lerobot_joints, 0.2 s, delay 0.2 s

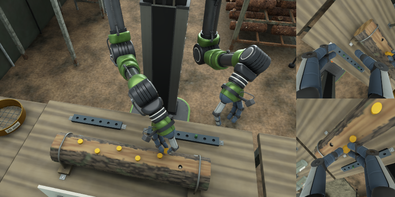R joints -30 24 89 22 -62 150, 613 131 184, 20 17 -96, -51 -82 -25, 10, tips 0 -14 145, 12 13 147, -12 13 147. L joints 29 -1 132 47 -97 116, 478 328 234, 34 4 -94, 61 -77 19, 46, tips 0 32 145, 12 -31 147, -12 -31 147. Torso joints 670. Base. Camera 993 159 945, -61 -15 -78, -21 98 -2
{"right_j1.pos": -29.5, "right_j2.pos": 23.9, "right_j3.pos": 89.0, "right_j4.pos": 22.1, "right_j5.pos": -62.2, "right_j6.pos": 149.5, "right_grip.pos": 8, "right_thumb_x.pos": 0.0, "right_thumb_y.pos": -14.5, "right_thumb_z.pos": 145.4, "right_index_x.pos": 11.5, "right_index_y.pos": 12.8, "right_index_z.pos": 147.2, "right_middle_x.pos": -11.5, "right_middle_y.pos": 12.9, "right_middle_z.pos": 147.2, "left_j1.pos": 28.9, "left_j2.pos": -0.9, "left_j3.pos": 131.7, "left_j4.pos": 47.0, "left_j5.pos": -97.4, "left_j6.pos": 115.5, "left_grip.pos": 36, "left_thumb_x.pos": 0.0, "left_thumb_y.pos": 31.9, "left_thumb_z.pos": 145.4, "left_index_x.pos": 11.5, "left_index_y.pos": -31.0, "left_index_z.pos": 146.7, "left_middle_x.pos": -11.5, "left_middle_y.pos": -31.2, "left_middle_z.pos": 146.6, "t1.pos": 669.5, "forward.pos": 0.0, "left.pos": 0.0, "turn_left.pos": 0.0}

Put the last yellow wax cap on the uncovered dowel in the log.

{"right_j1.pos": -33.1, "right_j2.pos": 43.5, "right_j3.pos": 57.7, "right_j4.pos": 19.7, "right_j5.pos": -64.3, "right_j6.pos": 149.0, "right_grip.pos": 0, "right_thumb_x.pos": 0.0, "right_thumb_y.pos": -9.2, "right_thumb_z.pos": 143.7, "right_index_x.pos": 11.5, "right_index_y.pos": 8.2, "right_index_z.pos": 145.6, "right_middle_x.pos": -11.5, "right_middle_y.pos": 8.7, "right_middle_z.pos": 146.0, "left_j1.pos": 28.8, "left_j2.pos": -0.9, "left_j3.pos": 131.8, "left_j4.pos": 46.9, "left_j5.pos": -97.5, "left_j6.pos": 115.6, "left_grip.pos": 36, "left_thumb_x.pos": 0.0, "left_thumb_y.pos": 32.0, "left_thumb_z.pos": 145.4, "left_index_x.pos": 11.5, "left_index_y.pos": -31.0, "left_index_z.pos": 146.6, "left_middle_x.pos": -11.5, "left_middle_y.pos": -31.0, "left_middle_z.pos": 146.5, "t1.pos": 669.5, "forward.pos": -0.1, "left.pos": 0.0, "turn_left.pos": 0.0}
